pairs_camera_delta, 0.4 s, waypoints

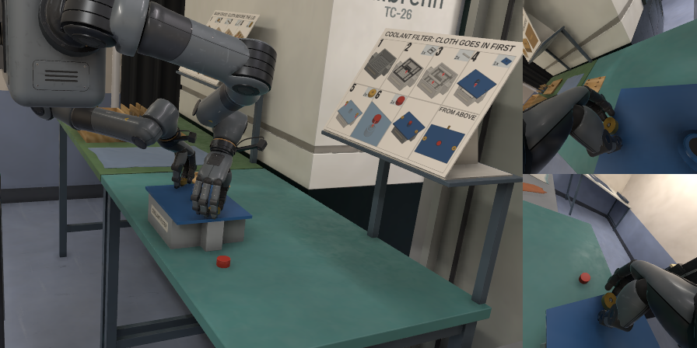R -111 85 1338, -9 96 27, -32 23 -92, 39, tips 16 19 123, 26 74 124, 6 74 125, -15 74 121. L -221 18 1537, -9 96 28, -32 23 -92, 38, tips 17 -19 123, 26 -74 124, 6 -74 125, -15 -74 121. Base. Camera 1366, 10 -96 -28

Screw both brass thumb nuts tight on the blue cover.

R: position x=+0 y=+0 z=+0 rotation rx=+0.0 ry=+0.1 rz=+0.0 grip=-12 thumb thumb_x=+0 thumb_y=+7 thumb_z=+1 index index_x=-1 index_y=-8 index_z=+1 middle middle_x=+0 middle_y=-8 middle_z=+0 ring ring_x=+0 ring_y=-8 ring_z=+0 | L: position x=+0 y=+0 z=+0 rotation rx=+0.0 ry=+0.0 rz=+0.1 grip=-12 thumb thumb_x=+0 thumb_y=-6 thumb_z=+0 index index_x=+0 index_y=+5 index_z=+0 middle middle_x=+0 middle_y=+8 middle_z=+0 ring ring_x=+0 ring_y=+8 ring_z=+0 | base forward=+0 left=+0 turn_left=+0.0
